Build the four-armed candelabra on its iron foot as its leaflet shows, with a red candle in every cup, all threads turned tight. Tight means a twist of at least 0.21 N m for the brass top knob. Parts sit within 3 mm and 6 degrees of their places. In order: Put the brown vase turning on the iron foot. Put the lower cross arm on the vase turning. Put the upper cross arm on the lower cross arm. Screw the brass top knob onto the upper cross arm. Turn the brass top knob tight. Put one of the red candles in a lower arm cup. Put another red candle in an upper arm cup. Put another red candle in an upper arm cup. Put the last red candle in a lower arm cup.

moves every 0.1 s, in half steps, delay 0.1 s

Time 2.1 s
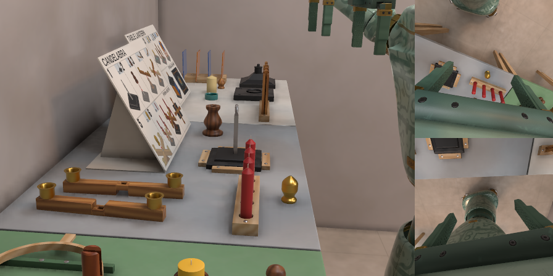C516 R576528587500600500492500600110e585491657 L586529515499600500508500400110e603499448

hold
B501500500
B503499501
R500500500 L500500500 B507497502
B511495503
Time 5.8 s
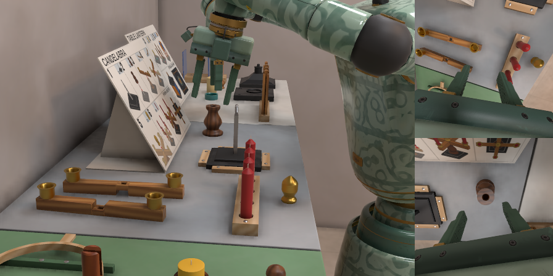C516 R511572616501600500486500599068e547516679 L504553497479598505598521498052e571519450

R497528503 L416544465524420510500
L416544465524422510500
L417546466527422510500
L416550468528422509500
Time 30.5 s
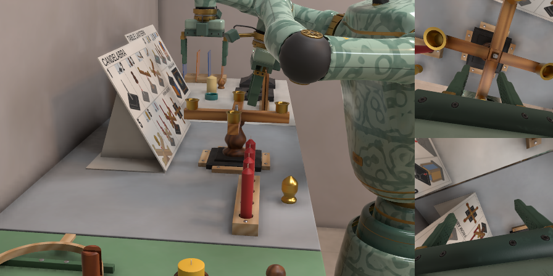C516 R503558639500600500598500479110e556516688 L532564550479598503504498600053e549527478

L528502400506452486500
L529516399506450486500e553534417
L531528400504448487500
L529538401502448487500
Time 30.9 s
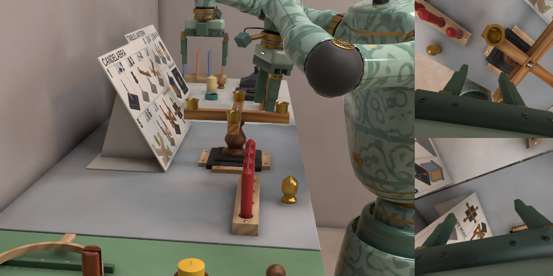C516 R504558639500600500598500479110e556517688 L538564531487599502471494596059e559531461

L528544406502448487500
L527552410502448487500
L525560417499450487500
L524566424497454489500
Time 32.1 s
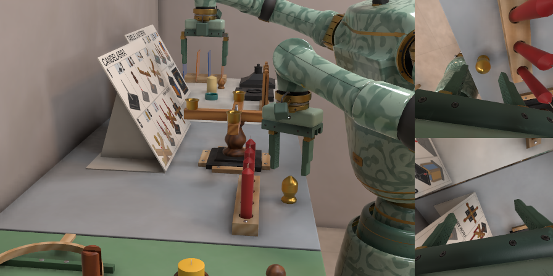C516 R503558639500600500598500479110e556517688 L547588497501600500420501560059e588546439

L503538500
L503550500
L503548500
L503542500
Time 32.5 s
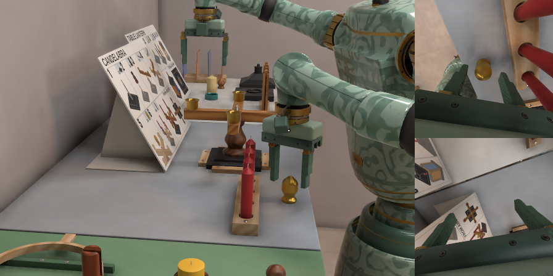C516 R503558639500600500598500479110e556517688 L548596498501600500420501560059e589549439

L501532499
L500516500500500503500
hold
hold
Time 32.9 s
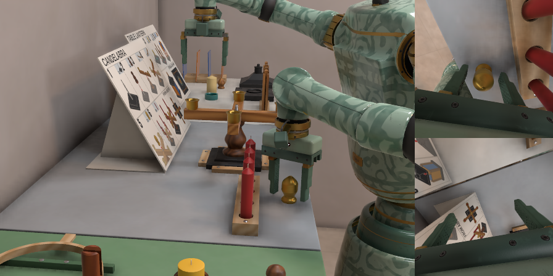C516 R503558639500600500598500479110e556517688 L548601498500600500420500560059e591552439

L501498499500500500460
L501500499500500500460
L500500500500500500460
hold
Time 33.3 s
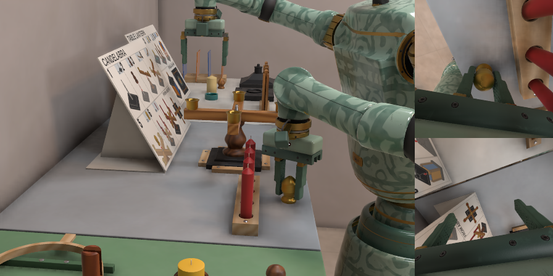C516 R504558639500600500598500479110e556517688 L548601497500600500420500560032e591552439

L501496501
L501478501
L500454503
L497428508
L494410517
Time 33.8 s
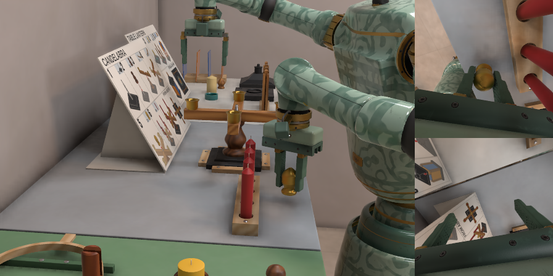C516 R504558639500600500598500479110e556517688 L548595498500600500420500560032e590550439

L487402532
L482406548
L475418563
L472428575e419454557
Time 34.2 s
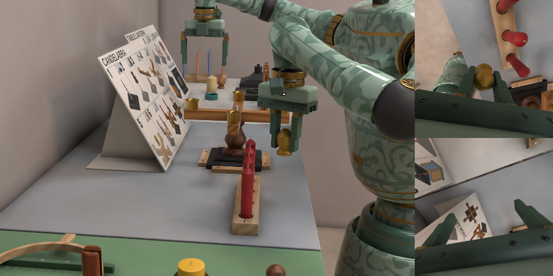C516 R503558639500600500598500479110e556517688 L545576505500600500420500560032e580542443

L468442584e420454567
L465454590e426454573
L462464596e431462578
L461472597
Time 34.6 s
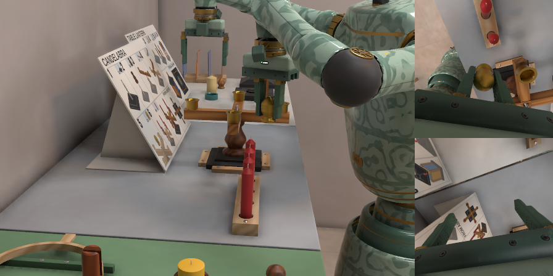C516 R504558639500600501598500479110e556517687 L537565523500600499420501560032e563533457

L462478599
L462486599
L462492599
L464496591
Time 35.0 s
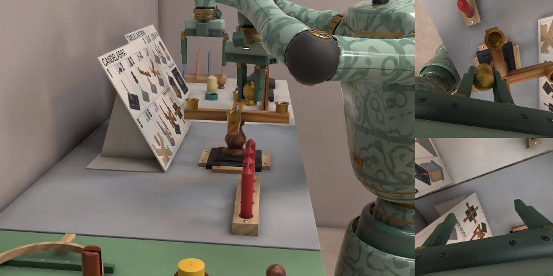C516 R503558639500600501598500479110e556517687 L529561544501600499420501560032e551527475

L471502570
L481508546
L491506523
hold
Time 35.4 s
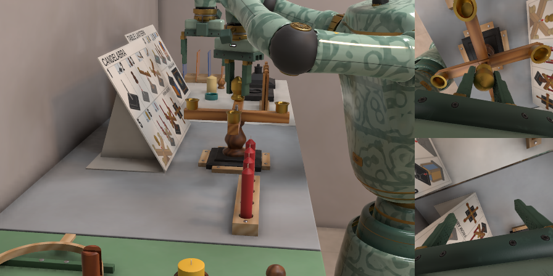C516 R503558639500600500598500479110e556517688 L524561557500600499420501560032e546526490

L500500500
hold
hold
hold
L501506499
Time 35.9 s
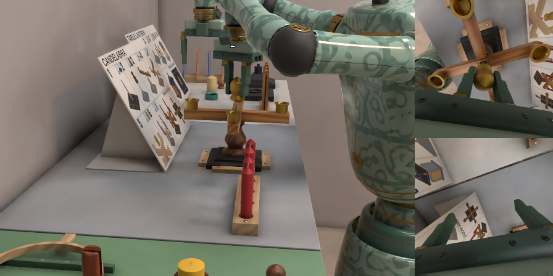C516 R503558639500600500598500479110e556517688 L524562557500600500420500560032e545526491

L503516497
L501520499
L501520499
L503520500
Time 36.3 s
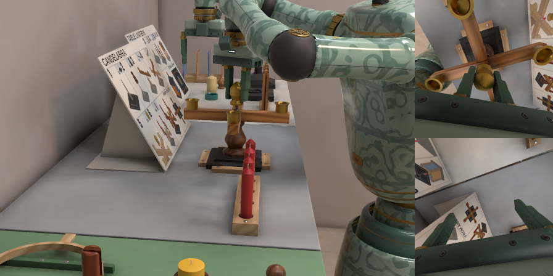C516 R503558639500600500598500479110e556517688 L524565557500600500420500560032e545528490

L501518501
L500510500
hold
hold
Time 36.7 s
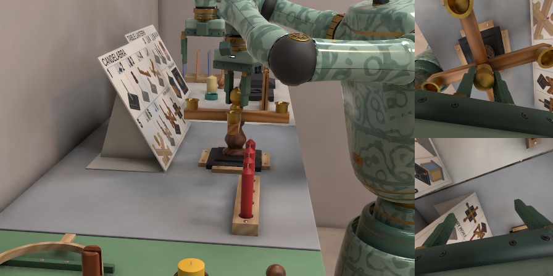C516 R504558639500600500598500479110e556517688 L524568557500600500420500560032e545530490

hold
L501502501500546500500
L503498500501592499500e501484496
L503498500501614499500
L503498500500616500500
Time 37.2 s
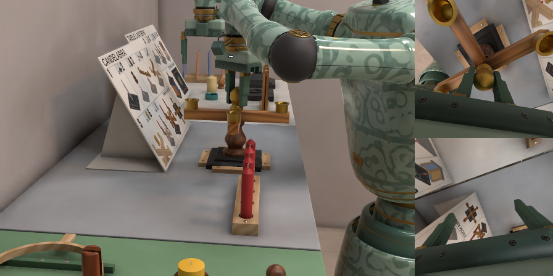C516 R503558639500600500598500479110e556517687 L524568557500600500443500582032e546529489

L503498500500614500500
L503498500501614499500
L503498500501616499500
L503498500503616500500e504480496
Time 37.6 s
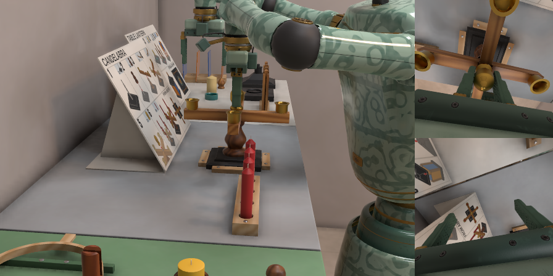C516 R503558639500600500598500479110e556517688 L524568557500600500522500598032e546523489

L503498500503614500500
L503498500501616499500
L503496500501616499500
L503496500501614499500
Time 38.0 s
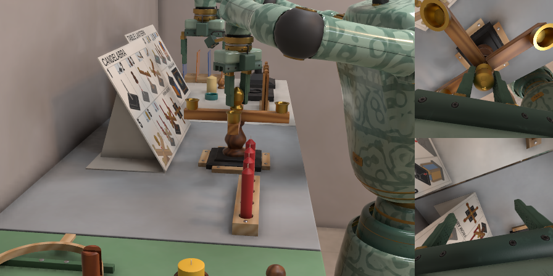C516 R503558639500600500598500479110e556516688 L524568557500600499588501548032e547517488

L503496500501616499500e503486500
L503496500501616499500
L503496500501616499500
L503496500501616499500
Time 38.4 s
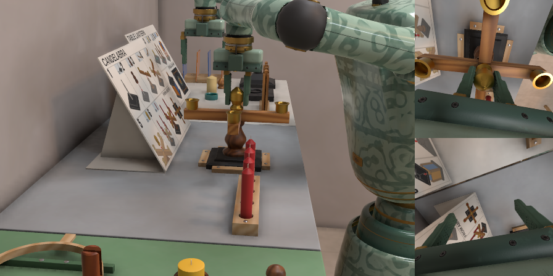C516 R503558639500600500598500479110e556517688 L524568557499600500594501467032e548514488

L503496500500616500500
L503496500500616500500
L503496500500616500500
L503496500500616500500
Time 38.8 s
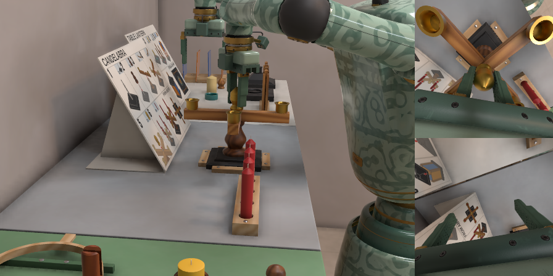C516 R503558639500600500598500479110e556517688 L524568557500600500539500408032e549510488

L503496500500616500500
L503496500500610500500
L503496500500568500500
L503496500500526500500
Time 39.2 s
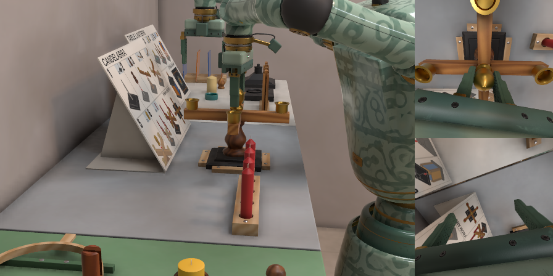C516 R503558639500600500598500479110e556517688 L524568557500600500459500409032e550507489

hold
hold
L503498500500500500514
hold
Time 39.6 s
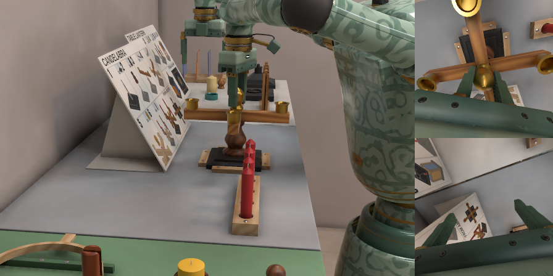C516 R503558639500600500598500479110e556517688 L524568557500600500448500414032e550507489

hold
hold
L500498500500490500500
L500498500500450500500e496514499
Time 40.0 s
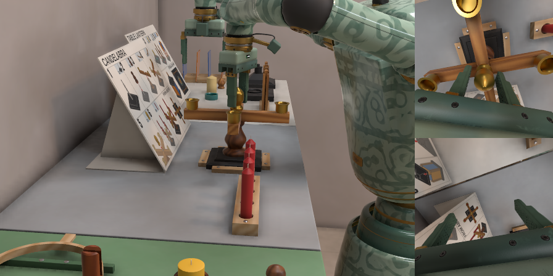C516 R503558639500600500598500479110e556517688 L524568557500600500448500414046e550507489

L501500499500406500500
L501500499500382500500
L503500500500376500500
L501498501500376500500
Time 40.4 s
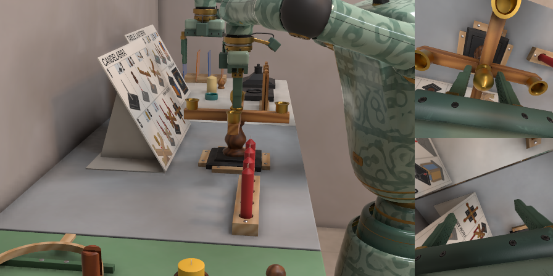C516 R504558639500600500598500479110e556516688 L524568557500600500502500400046e549509488

L500498500500376500500
L500498500499376501500
L503500500497378500500
L503500500500378500500e494524497
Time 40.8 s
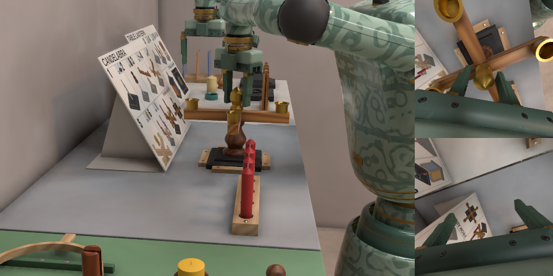C516 R503558639500600500598500479110e556516688 L524568557500600500580500440046e549512488

L500500500500378500500
L501500499500376500500
L503498500499376501500
L503498500499378501500e494526503
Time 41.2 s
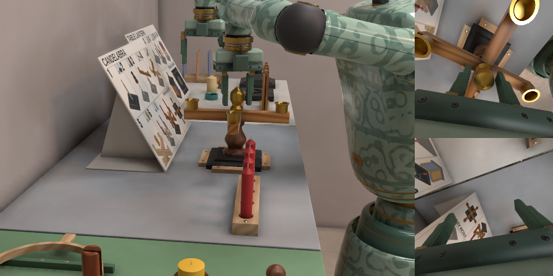C516 R503558639500600500598500479110e556517688 L524568557500600500597500524046e548516488

L500500500499376501500
L500500500500376500500
L501500501500378500500
L503500500497378500500
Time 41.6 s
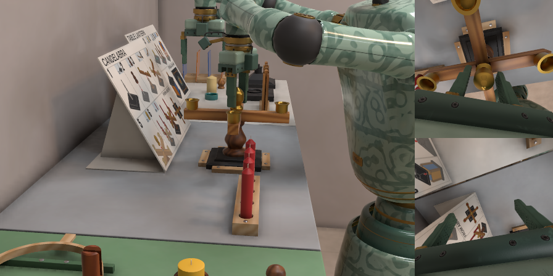C516 R503558639500600500598500479110e556517688 L524568557500600500542500591046e547522488

L503500500497376500500
L501498499499376501500e496534504
L501500499500376500500
L500500500500376500500
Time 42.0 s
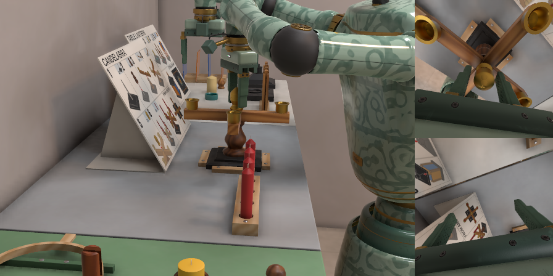C516 R503558639500600500598500479110e556517688 L524568557500600500456500590046e546527489

L501500501497384500500e499512504
L503498500497428500500
L503498500500472500460
L500500500500496500460
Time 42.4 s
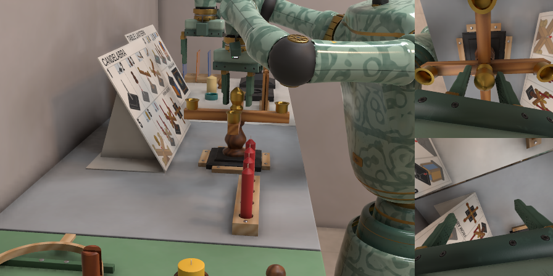C516 R503558639500600500598500479110e556517688 L524568557500600500406500535046e545531490

L503500500500500500468
hold
L503500500500510500500
L503500500500552500500
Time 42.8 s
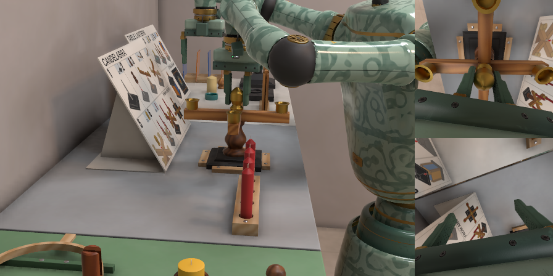C516 R503558639500600500598500479110e556517688 L524568557500600500405500532032e545531490

L503500500501596499500
L503500500501618499500
L501500499500624500500
L501500499500626500500
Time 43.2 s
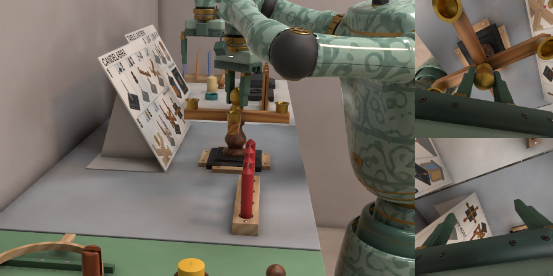C516 R503558639500600500598500479110e556517687 L524568557500600500437500578032e546527489

L501500499500624500500
L503500500501624501500
L503500500503624500500e504482496
L501500501501624499500
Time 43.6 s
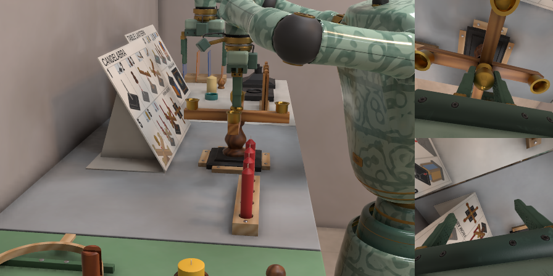C516 R503558639500600500598500479110e556517688 L524568557500600500523500597032e547520488

L501500501501624499500
L501500501501624499500
L501500501501624499500
L503500500501624499500
